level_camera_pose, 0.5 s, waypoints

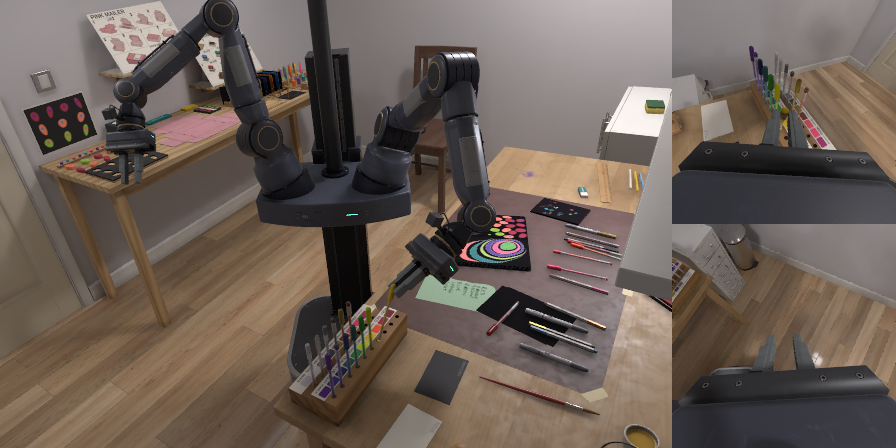R -567 473 1095, -2 80 -60, -100 0 4, 24. L 66 637 782, -80 47 -37, -43 -1 90, 10. Base. Camera 820, -5 51 86, 100 10 0
R358618524498580440400500504024 L517659445420547463457499590010 B500500500

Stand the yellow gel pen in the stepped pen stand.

L508661441435570470458499591000
